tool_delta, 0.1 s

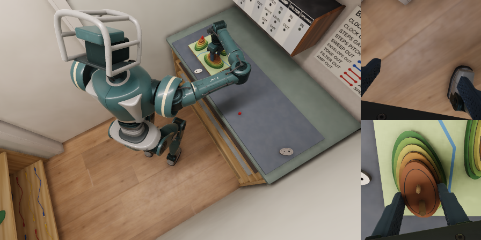R 144 890 787, 0 100 0, 74 0 67, 47. L -600 1433 687, 0 100 1, 94 1 -35, 110. Base. Camera 1773, -8 92 38, 100 8 0

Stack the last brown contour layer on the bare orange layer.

R500500504500500500489 B500500500
